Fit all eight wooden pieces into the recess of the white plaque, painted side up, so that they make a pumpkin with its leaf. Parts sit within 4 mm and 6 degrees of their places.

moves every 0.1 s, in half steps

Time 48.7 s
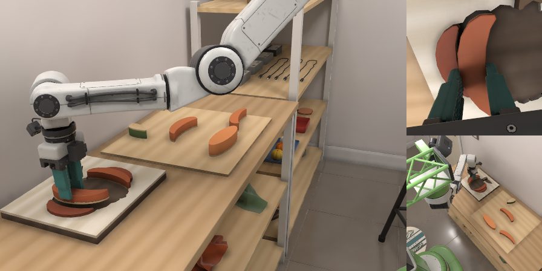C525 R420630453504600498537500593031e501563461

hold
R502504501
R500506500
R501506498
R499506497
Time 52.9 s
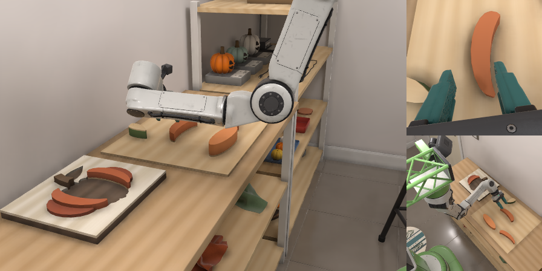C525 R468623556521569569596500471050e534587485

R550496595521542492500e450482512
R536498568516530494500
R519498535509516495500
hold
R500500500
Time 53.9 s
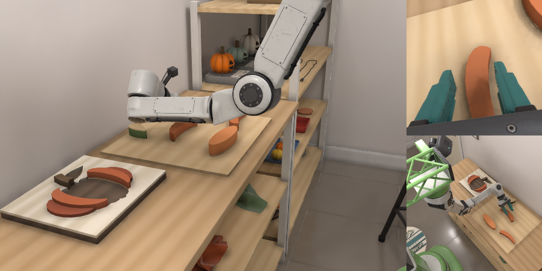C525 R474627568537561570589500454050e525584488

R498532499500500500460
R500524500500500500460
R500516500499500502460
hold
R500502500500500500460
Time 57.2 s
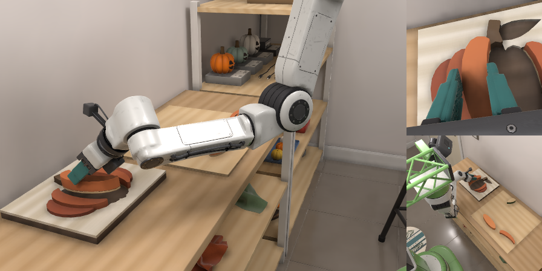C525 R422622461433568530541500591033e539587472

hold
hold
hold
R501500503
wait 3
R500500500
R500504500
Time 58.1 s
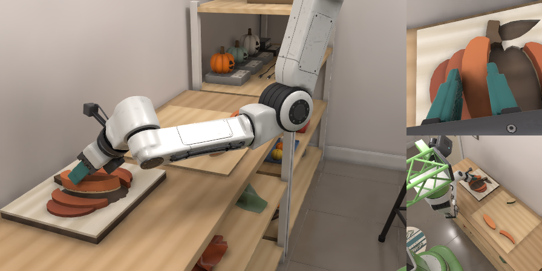C525 R422623461434568530541500591033e539588472

R500506500
R500508500
R499510502499500502500
R496508505500500504500
R494506504502498505500
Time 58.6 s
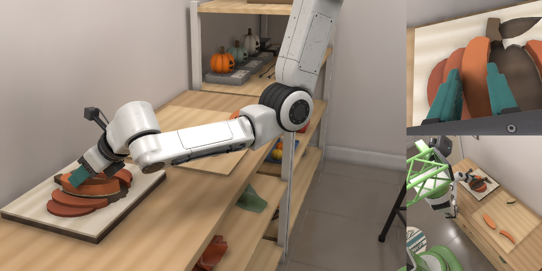C525 R422625462433567530541500591033e539588473

R496508500503500504500
R498510499503500504500
R499508497
R502508496
R500508496
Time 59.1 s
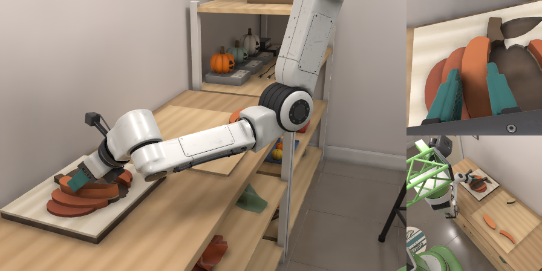C525 R421628461431565531541500591033e539588473

R498508499
R496506503
R495504502
R497504501500500504500
R501506498503500508500
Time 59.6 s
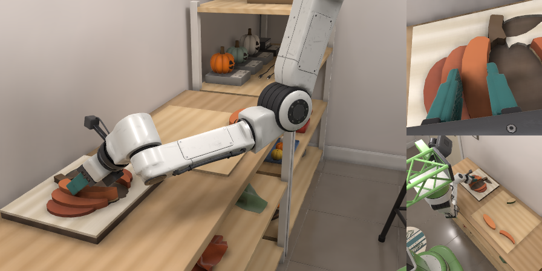C525 R420629461430565531541500591033e539587473

R500508496
R501506494503500504500
hold
R499502497
hold
hold
R500500500500500500500
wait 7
R500500500500500500510
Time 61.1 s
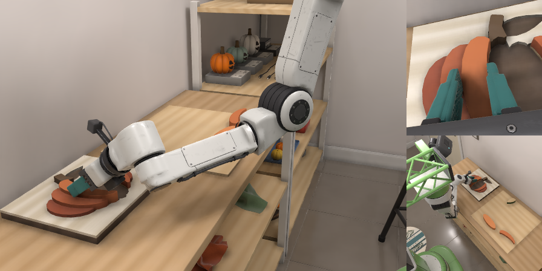C525 R421630461428561533541499591033e539588473

R500500500500500500509
hold
hold
R500498500
R501482503499500502500
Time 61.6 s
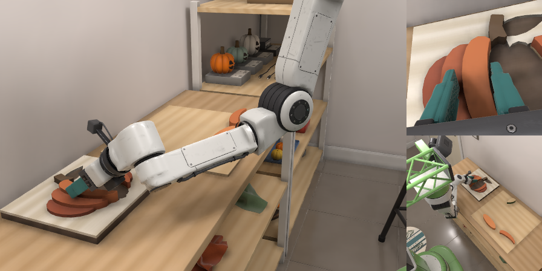C525 R421630461428561533541499591042e539588473

R500460509
R506456538499502502500
R512468577501506503511
R517486603503510504500
R516496610504512506500
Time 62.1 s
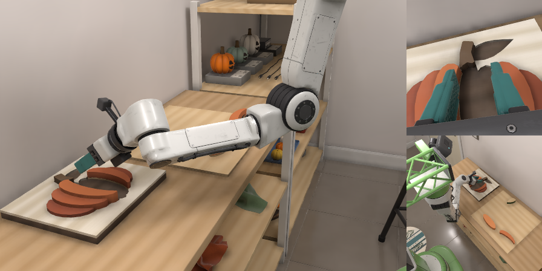C525 R423622478428559537546500589042e544590479

R517502612504512506500
R519502613504510506500
R518502611504510506500
R518504611504510506500
R518504611502510505500
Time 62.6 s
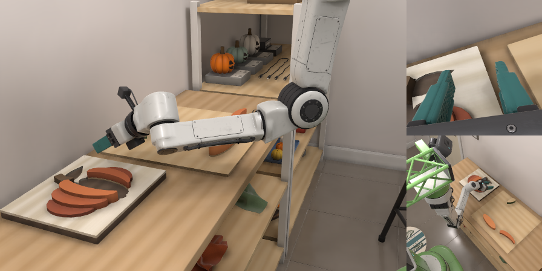C525 R428623508429554545554500584053e552591487

R519504613502512505500
R518502611505512504500
R518502611505510504500
R518502611505510504500
R518504611505510504500
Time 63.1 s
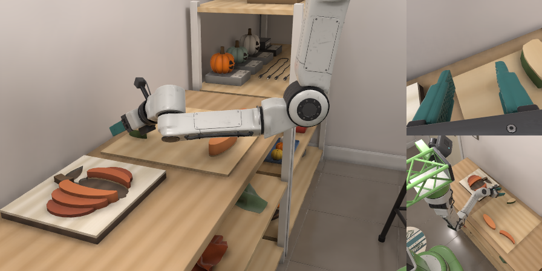C525 R433624538432550554562500578053e554592490

R518502611504510506500
R518502611504512506500
R517502595505510504500
R512502572503506504500
R506500543502504501500
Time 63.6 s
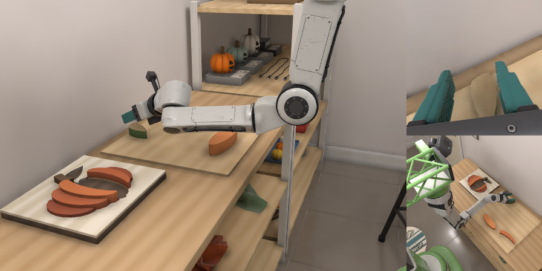C525 R437625562435546561568500573053e550591491

R503500517
hold
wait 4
R501498498
hold
R499500497
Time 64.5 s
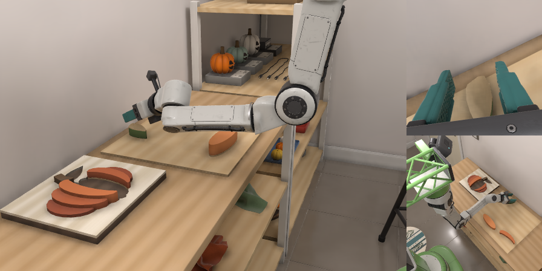C525 R437625563435546561569500573053e550591491

hold
hold
R502514501
R502530501
R502536501
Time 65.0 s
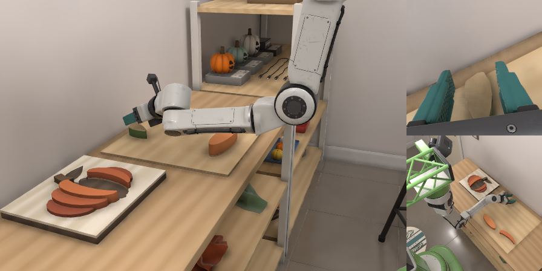C525 R437628563435546561569500573053e549591491

R501532498
R500526500499502502500
R500520500
R500516500
R503512499
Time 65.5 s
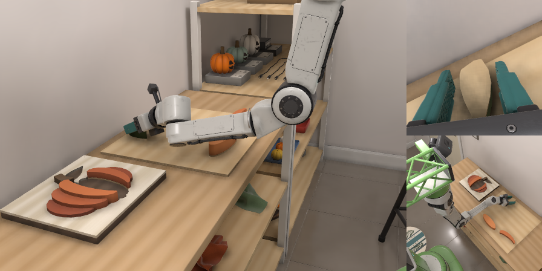C525 R437635563436545562569500572053e548591492

hold
hold
R500500500
R500500500500500500497
hold
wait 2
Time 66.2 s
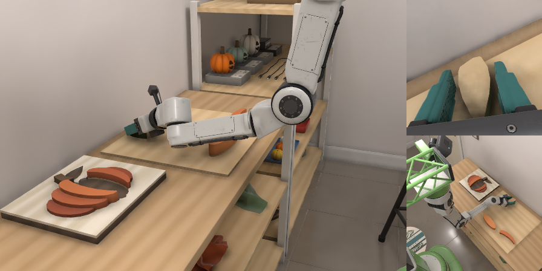C525 R437636563436545562569500572050e548591492

R500500500500500500497
hold
R500498500500500500497
hold
R500500500500500500497
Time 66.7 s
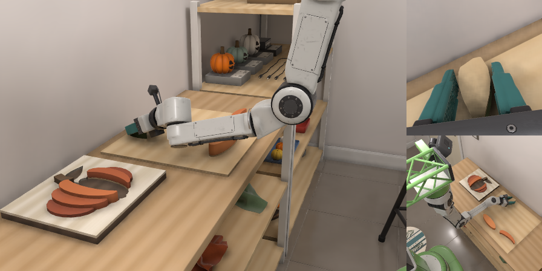C525 R437635563436545562569500572044e548591492

hold
R502500501500500500497
hold
R500498500500500500497
hold
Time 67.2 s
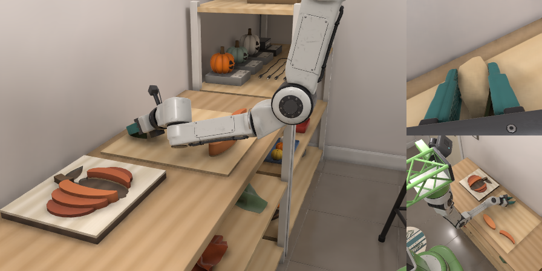C525 R437636563436545562569500572036e548591492

R500498500500500500497
R500500500
hold
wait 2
R502470501
R502444501499502497500
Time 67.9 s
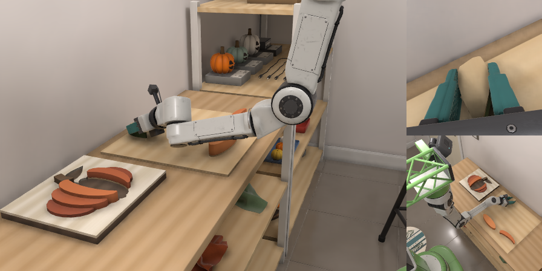C525 R437633563436545562569500572036e548591492

R503442495488518488500
R503460488474534476500e444490478
R504478487462542473500
R508494484457544473500
R511500487457546475500
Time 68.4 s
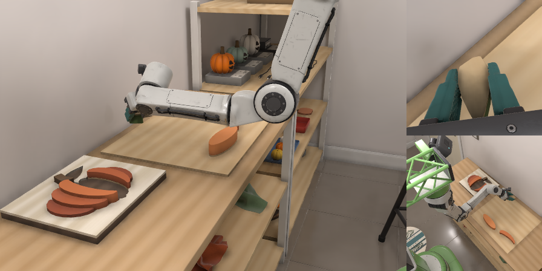C525 R438624560464570561587501550036e534588487

R510502485455546478500
R511506481455546483500
R512508479453546486500
R513508477452544490500e420452501
R512508475452544495500
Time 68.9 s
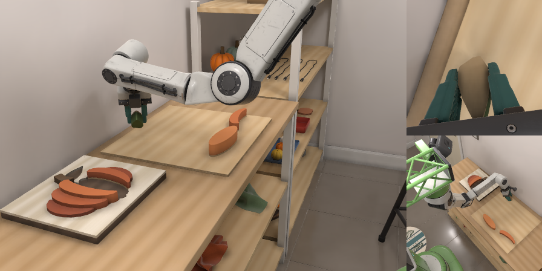C525 R441626555496594534599501511036e510576486

R510506469452544499500
R509504471452544504500
R508502475452544508500
R509502477453544511500
R508500479454544513500
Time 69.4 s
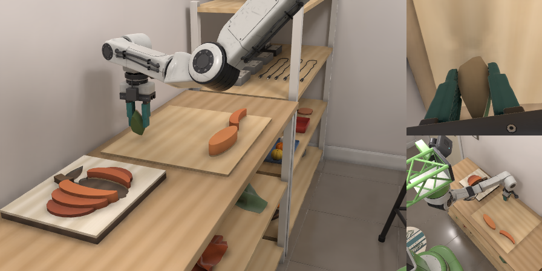C525 R444628548496599491595501469036e500568489

R509500482456544519500e485484508
R507500481458544522500e491492500
R507502481459544525500e499500493
R508504484462544528500e503504488
R509506482465542532500e507506481
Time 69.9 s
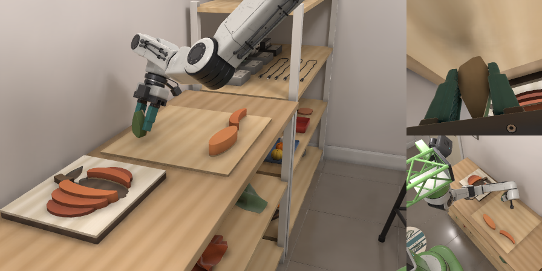C525 R446629543465585462574500433036e498567489

R508510484470538530500e509506477
R508514488476534526500e508506479
R506520492484524519500
R503524495492512512500
R502518496497504505500
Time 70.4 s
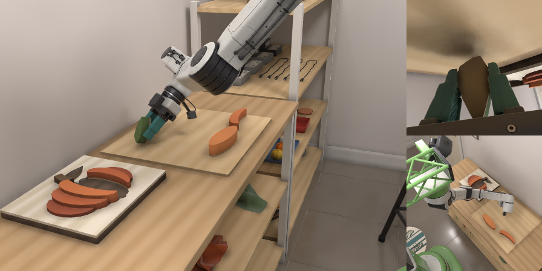C525 R447633540438567460555500416036e500569485

hold
R500500500
R499498502500500500500
R500500500
R500502500
R502506501
